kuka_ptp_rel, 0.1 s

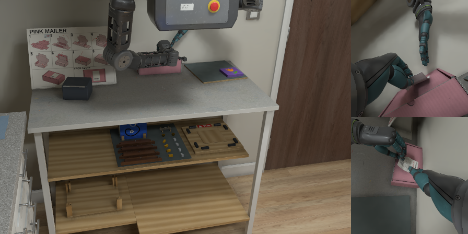R joints 62 35 -78 75 80 -69 -28, 556 -181 1047, -23 -31 -92, 37 85 -38, 30, tips 56 104 74, 27 144 97, 4 154 102, -17 145 97. L joints 12 10 -62 83 -76 -58 100, 522 -26 1017, 76 -1 -65, -65 0 -76, 0, tips 15 -41 124, 21 -52 125, 4 -52 124, -13 -49 121. Torso joints 754. Base. Camera -1502 486 1732, 85 -25 -47, -26 -96 4

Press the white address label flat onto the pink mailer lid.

R: PTP_REL {A1 0.25, A2 -1.82, A3 -1.69, A4 -1.65, A5 0.15, A6 1.46, A7 0.51}
R: GRIP(30.0)
L: PTP_REL {A1 -0.01, A2 0.01, A3 0.01, A4 0.06, A5 0.03, A6 -0.01, A7 -0.06}
